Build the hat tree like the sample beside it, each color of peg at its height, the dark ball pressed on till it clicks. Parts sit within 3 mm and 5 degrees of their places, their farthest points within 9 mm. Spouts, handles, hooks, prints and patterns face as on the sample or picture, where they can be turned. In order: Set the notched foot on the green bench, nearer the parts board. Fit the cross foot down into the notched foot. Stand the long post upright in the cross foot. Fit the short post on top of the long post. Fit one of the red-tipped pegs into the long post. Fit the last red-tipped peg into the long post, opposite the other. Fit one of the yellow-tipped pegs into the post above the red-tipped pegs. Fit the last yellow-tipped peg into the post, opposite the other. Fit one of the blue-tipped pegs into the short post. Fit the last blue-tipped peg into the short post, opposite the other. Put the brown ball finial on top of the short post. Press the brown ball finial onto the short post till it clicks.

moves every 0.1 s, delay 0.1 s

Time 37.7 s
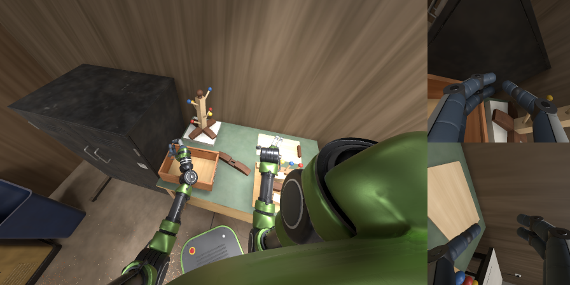C553 R594671372558526577512403523056t500463646i512536647m488535647e547662251 L443671370438523575541428556010t500514645i512487647m488487647e450662235

R507498486508518514500
R507499485508518514500
R508500484508519514500
R507501484508519514500
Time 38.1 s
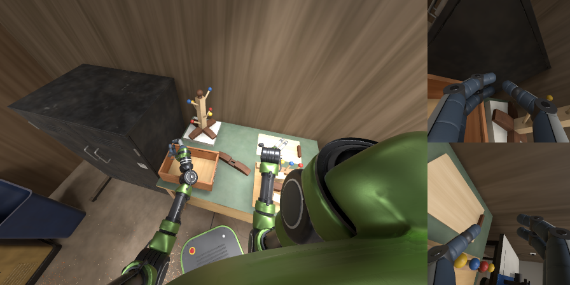C553 R597671367569530566532406509056t500463646i512536647m488535647e547662250 L443670370438523575541428556010t500514645i512487647m488487647e450662235

R507501484509519514500
R506501484509519514500
R506501483508519514500
R506501483508519514500
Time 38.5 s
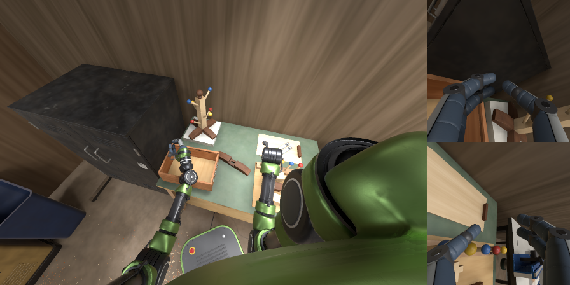C553 R599672362576535554546411493056t500463646i512536647m488535647e547662250 L443670370438523575541428556010t500514645i512487647m488487647e450662235

R506502483508519514500
R506502482508519514500
R505503482508519514500
R505503482508519514500
